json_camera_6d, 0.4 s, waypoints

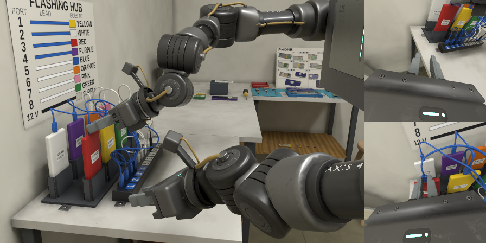R -202 11 743, -89 37 26, 16 -27 95, 11. L -72 136 587, -73 26 63, 59 -23 77, 25. Base. Camera 394, 0 -96 -28
{"right": {"position": [-0.202, 0.011, 0.743], "rotation": [-0.423, -0.887, -0.186, 0.157, -0.274, 0.949], "gripper": 0.011}, "left": {"position": [-0.072, 0.136, 0.587], "rotation": [-0.347, -0.938, -0.015, 0.591, -0.231, 0.773], "gripper": 0.025}, "base": [0.000, 0.000, 0.000]}

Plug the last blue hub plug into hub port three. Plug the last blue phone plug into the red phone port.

{"right": {"position": [-0.202, 0.012, 0.743], "rotation": [-0.424, -0.886, -0.186, 0.157, -0.275, 0.949], "gripper": 0.026}, "left": {"position": [-0.072, 0.136, 0.587], "rotation": [-0.347, -0.938, -0.015, 0.591, -0.231, 0.773], "gripper": 0.025}, "base": [0.000, 0.000, 0.000]}
